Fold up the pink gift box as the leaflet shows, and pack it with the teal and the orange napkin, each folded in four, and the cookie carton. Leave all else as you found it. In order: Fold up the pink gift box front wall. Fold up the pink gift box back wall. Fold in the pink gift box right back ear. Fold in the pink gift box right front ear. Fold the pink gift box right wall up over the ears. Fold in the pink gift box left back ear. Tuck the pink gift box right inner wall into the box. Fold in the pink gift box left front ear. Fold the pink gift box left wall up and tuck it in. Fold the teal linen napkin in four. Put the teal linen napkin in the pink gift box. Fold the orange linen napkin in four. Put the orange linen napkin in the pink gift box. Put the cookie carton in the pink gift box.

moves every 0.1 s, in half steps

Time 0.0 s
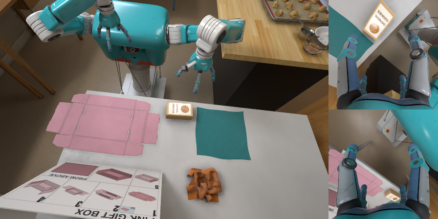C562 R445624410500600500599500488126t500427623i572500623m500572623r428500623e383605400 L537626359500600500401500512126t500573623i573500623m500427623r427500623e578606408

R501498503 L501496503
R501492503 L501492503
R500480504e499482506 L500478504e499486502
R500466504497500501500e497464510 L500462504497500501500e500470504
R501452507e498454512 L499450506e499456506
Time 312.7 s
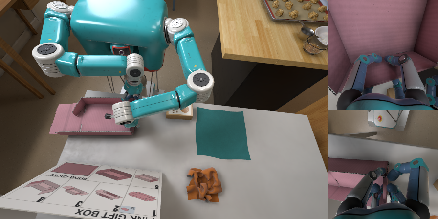C562 R467664355484599496571508430007t500499624i519500591m500520591r481500591e404606356 L468673329500595530430478568012t500513621i513500621m500488621r488500620e536614338

R499496506t500506496 Lt501492495i481497488m504517490r513497492
R500494509 Lt501492495i481497488m504517490r513497492
R501492512 Lt501492495i481497488m504517490r513497492
R500492513 Lt501492496i483497490m504517490r513497493
R500490513t500502499 Lt501492496i483497490m504517490r513497493
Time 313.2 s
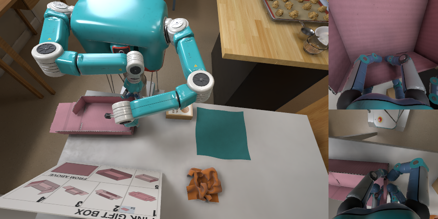C562 R466663357484599495571508430003t500503621i519500591m500520591r481500591e403605356 L468673330500595531430478568012t500513621i513500621m500488621r488500620e536614338

R501476510 Lt501494497i485497491m504514492r510497495
R503464504 Lt501497499i488497493m504511494r507497497
R502468488t500499501 Lt501496499i487497493m504511494r507497497
R502480476t500497502 Lt501496498i486497492m504511494r507497497
R502490476t500496502 Lt501496498i486497492m504511494r507497496
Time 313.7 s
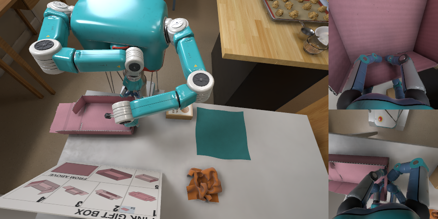C562 R467657354484599495570508429004t500502622i519500591m500520591r481500591e404602357 L468673330500595531430478568013t500514621i513500621m500488621r488500621e536614338

R501496480 Lt501496498i486497492m504511494r507497496
R501500482 Lt501496498i486497492m504511494r507497496
R501502482 Lt501496498i486497492m504511494r507497497
R501500489 Lt501496498i486497492m504511494r507497497
Lt501496498i486497492m504511494r507497497
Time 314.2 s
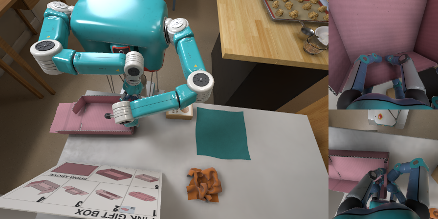C562 R467657350484599495571508430006t500500623i519500591m500520591r481500591e404603357 L468673330500595531430478568013t500514621i513500621m500488621r488500621e536614338

Lt501496498i486497492m504511494r507497496
Lt501496498i486497492m504511494r507497496
Lt501496498i486497492m504511494r507497496
R502500501 Lt501496498i486497492m504511494r507497497
R504502502 Lt501496498i486497492m504511494r507497497
R504504502 Lt501496498i486497492m504511494r507497497
R502504501 Lt501496498i486497492m504511494r507497496
R501504503 Lt501496498i486497492m504511494r507497496
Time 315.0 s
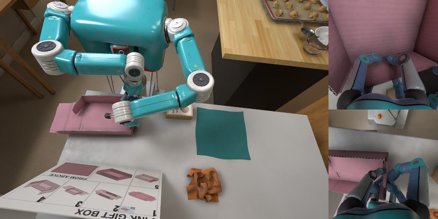C562 R468658350484599495571508430006t500500623i519500591m500520591r481500591e405604357 L468673330500595531430478568013t500514621i513500621m500488621r488500621e536614338

R501504503 Lt501496498i486497492m504511494r507497496
R501504503 Lt501496498i486497492m504511494r507497497
R499504502 Lt501496498i486497492m504511494r507497497
R499508502 Lt501496498i486497492m504511494r507497497
R500508500t500499501 Lt501496498i486497492m504511494r507497496
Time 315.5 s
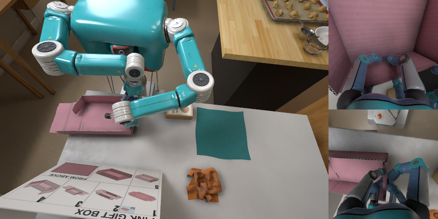C562 R468659350484599495571508430005t500501622i519500591m500520591r481500591e404604357 L468673330500595531430478568013t500514621i513500621m500488621r488500621e536614338

R500508500 Lt501496498i486497492m504511494r507497496
Lt501496498i486497492m504511494r507497496
Rt500496503 Lt501496498i486497492m504511494r507497497
R500498500 Lt501496498i486497492m504511494r507497497
Rt500494504 Lt501496498i486497492m504511494r507497497
R499498502t500494504 Lt501496498i486497492m504511494r507497496
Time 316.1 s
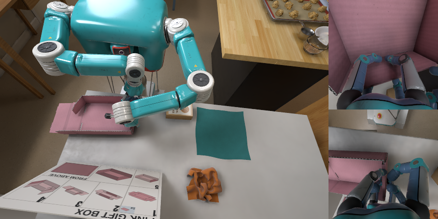C562 R468659350485599495571507430004t500503622i519500591m500520591r481500591e405604357 L468673330500595531430478568013t500514621i513500621m500488621r488500621e536614338

Rt500494504 Lt501496498i486497492m504511494r507497496
Rt500493504 L500498500t501496498i486497492m504511494r507497496
Rt500494503 Lt501496498i486497492m504511494r507497497
R496502503 Lt501496498i486497492m504511494r507497497
R496504503t500494503 Lt501495498i485497491m504512493r508497496
R499504502t500493503 Lt501495498i485497491m504512493r508496496
R499506502 Lt501496498i486497492m504511494r507497497
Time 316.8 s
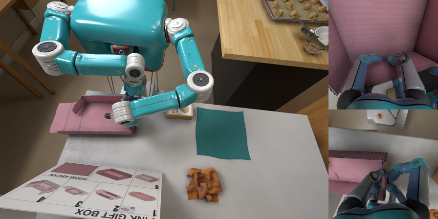C562 R468659350485599495571507430004t500502622i519500591m500520591r481500591e405604357 L468673330500595531430478568013t500514622i513500621m500488621r488500621e536614338

Rt500492504 Lt501496498i486497492m504511494r507496497
Rt500491504 Lt501494497i484497490m504513492r509496495
Rt500491505 Lt501493496i482497488m504515491r511496493
Rt500490505 Lt501491495i480497487m504517490r513496492
Lt501491495i482497488m505517490r513496492
Rt500490505 L502496501503500499500t501495497i486497492m505511494r509496495
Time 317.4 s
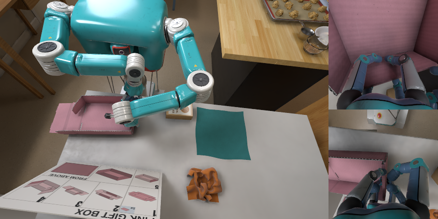C562 R468659350485599495571507429005t500502622i519500591m500520591r481500591e405604357 L468673330500595531430478568012t500513621i513500621m500488621r488500620e536614338

L501496503507500499500t501497499i489497494m505509496r506496497
Rt500489505 L500496504512500499500t501498499i491497495m505506497r503496498
L501496507513500500500t501500500i494497497m503503499r501496500
Rt500490505 L500496509513500500500i494497496m503504498r501496499
Rt500491505 L499494506512500499500i494497497m503504498r502497499
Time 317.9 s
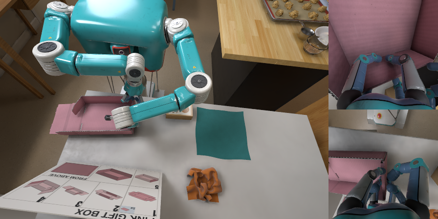C562 R468659350485599495571507430007t500499623i519500591m500520591r481500591e405604357 L468673330500591541430471565015t500515622i514500621m500487621r487500621e535616338

L499494506512500499500i493497496m503503498r501497499
L498494508513500500500i492497496m503504498r501497499
L500494509513500500500i493498497m503505498r501497500
Rt500493504 L500496509513502500500i493498497m503506498r501497500
L498496508511502501500i494498497m503505498r501497500
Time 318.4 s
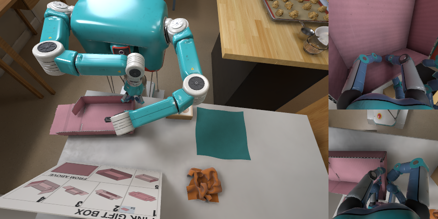C562 R468659350485599495571507430008t500498624i519500591m500520591r481500591e405604357 L468673331500586550430465562015t500515622i513500621m500487621r487500621e533618337

R497506501 Li494498498m503505498r501497500
Li494498497m503504498r500497499
L499496506i494498497m503504498r501497499
R497506501 Li495497497m503505498r501497499
Lt501495498i490497495m503511495r506497497
Lt501490495i484497491m503516491r513497493
Li484497491m503517491r514497493
Rt500494502 Lt501491495i484497491m503516491r513497493
Lt501491495i484497491m503516491r512497494
Rt500495502 Lt501491495i484497491m503516491r512497493
Rt500497502 Lt501491495i484497491m503516490r512497493
Lt501491495i484497491m503516490r512497493
Rt500498501 Lt501491495i484497491m503516490r512497493
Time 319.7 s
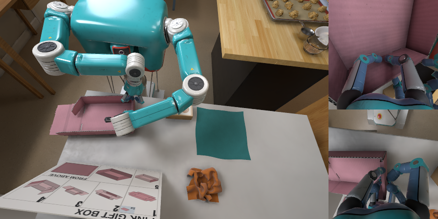C562 R468659350485599495571508430008t500498624i519500591m500520591r481500591e405604357 L468673332500586551430464561013t500514621i513500620m500487621r488500620e532619337

R499496502 Lt501491495i484497491m503516490r512497493
R497494501 Lt501491495i484497491m503516490r512497493
R496492503t500499500 Lt501491495i484497491m503515491r512496493
R497486505t500502499 Lt501496498i490497495m503510495r505497497
R500486513t500503498 Lt501496498i490497495m503510495r505497497
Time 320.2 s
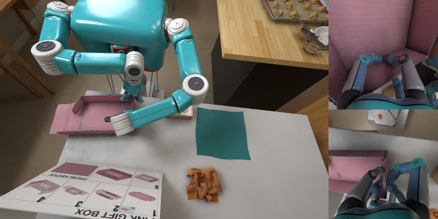C562 R467657351484599495571508430009t500497624i519500591m500520591r481500591e404604357 L468672332500586552430463561014t500514622i513500620m500487621r488500620e532619337

R497494526t500503499 Lt501496498i489497495m503511494r505497497
R494500536t500502499 Lt501495497i489497494m503511494r506497497
R495502538 Lt501495497i489497494m503511494r506497497
R495508534 Lt501495497i490497494m503511494r506497497
R497518528 Li490497494m503511494r506497497
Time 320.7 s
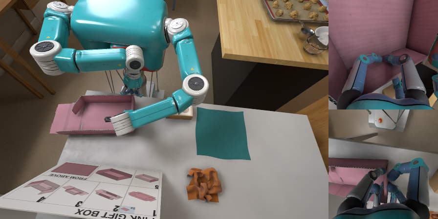C562 R466658359484599495571507430006t500500623i519500591m500520591r481500591e403604357 L468672332500586552430463561014t500514621i513500620m500487621r488500620e532619337

R498522517 Lt501495498i490497495m503511494r506497497
R500518504 Lt501495498i490497495m503511494r506497497
R501514498 Lt501495498i490497495m503511494r506497497
R501512498 Lt501495497i490497495m503511494r506497497
R501508498 Lt501495497i490497495m503511494r506497497
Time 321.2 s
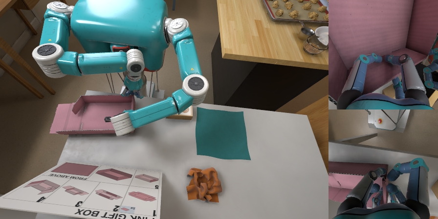C562 R466664360484599495571508430006t500500623i519500591m500520591r481500591e403607356 L468672332500586552430463561014t500514622i513500620m500487621r488500620e532619337

R500504500 Lt501495497i490497495m503511494r506497497
Li490497495m503511494r506496497
Li490497495m503511494r506496497
Lt501495498i490497495m503511494r506496497
R500496500 Lt501495498i490497495m503511494r506496497
R499496497 Li490497495m503511494r506496497
R500496496 Lt501495497i490497495m503511494r506496497
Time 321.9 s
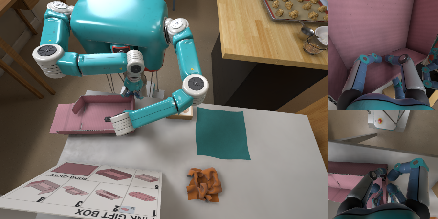C562 R466664359484599495571508430006t500500623i519500591m500520591r481500591e403607356 L468672332500586552430463561014t500514622i513500620m500487621r488500620e532619337

R501498494 Lt501495497i490497495m503511494r506496497
R501498494 Lt501495497i490497495m503512494r506496497
R499498493 Lt501494497i489497494m503512493r507496497
R499498493 Lt501493496i487497493m503514492r509496495
R499498493t500502499 Lt501491496i485497492m503516491r511496494
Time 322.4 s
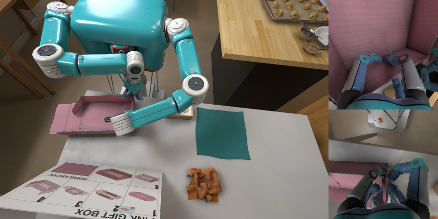C562 R466664358484599495571508430008t500498624i519500591m500520591r481500591e403607356 L468673332500586551430463561014t500514621i513500620m500487621r488500620e532619337

R499498493t500503499 Lt501491495i484497491m503517490r512496493
R499500493 Lt501491495i484497491m503517490r511496494
R499500490 Lt501491495i484497491m503517490r511496494
R499498490t500504498 Lt501491495i484496491m503517490r511496494
R499498490 Lt501491495i484496491m503517490r511496494
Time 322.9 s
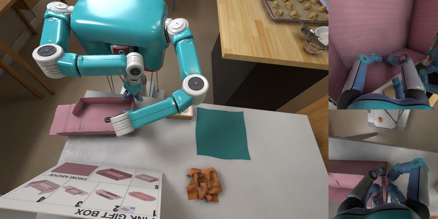C562 R466664356484599495571508430008t500498625i519500591m500520591r481500591e403607356 L468673331500586551430464561013t500514621i513500620m500487621r488500620e532619337

R499498490t500505497 Lt501491495i484496491m503517490r511496494
R501498503500500500500 L499498502500500500500i484496491m504517490r511496494
R500498504t500506496 Lt501492495i484496491m504517489r511496494
Rt500506496 Lt501492495i485496491m504515491r511496494
Rt500505497 Lt501492496i486496492m504516491r511496494
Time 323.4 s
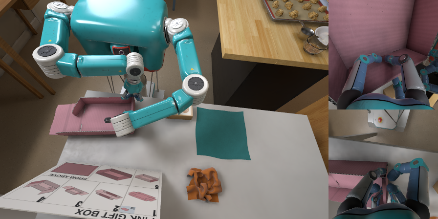C562 R466664356484599496571508430006t500500623i519500591m500520591r481500591e403607356 L468673331500586551430464561013t500513621i513500620m500487621r488500620e532619337

L500498504t501492496i486496492m504516491r511496494
Lt501492496i485496492m504517490r511496494
R500498500498500499500 Li485496491m504517489r511496494
Rt500504498 L500502504t501492496i485496492m504517490r511496494
L500508504t501492496i485496492m504517490r511496494
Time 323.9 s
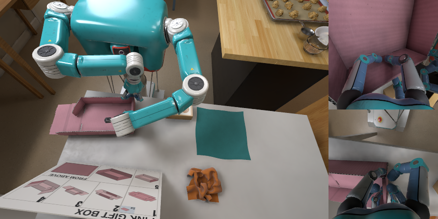C562 R466664357485599495571508430006t500500623i519500591m500520591r481500591e403608356 L468673331500586551430464561013t500514621i513500620m500487620r488500620e532619337

L500512504i486496492m504515491r511496494
Rt500504498 L500516504i486496492m504515491r511496494
L500518504i486496492m504515491r511496494
Lt500490495m500515492r513500492
L500518504
Rt500503498
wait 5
L500520504t500492496i488500494m500512494r511500494
L500524504t500494497i490500496m500511496r509500496
Rt500502498 L500526504t500495497i491500496m500509496r508500496
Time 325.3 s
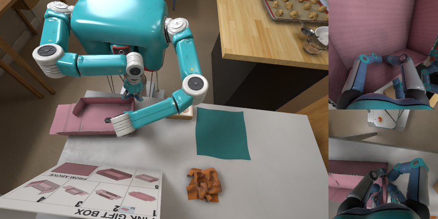C562 R466664357485599495571508430006t500501623i519500591m500520591r481500591e403608356 L468673331500586551430464561013t500513621i513500620m500487620r488500620e532619337

L500528504t500495498i492500497m500508497r507500497
Lt500496498i493500497
Rt500503499 L501524503m500507497r506500497
L501526503i494500498r506500498
L500526504
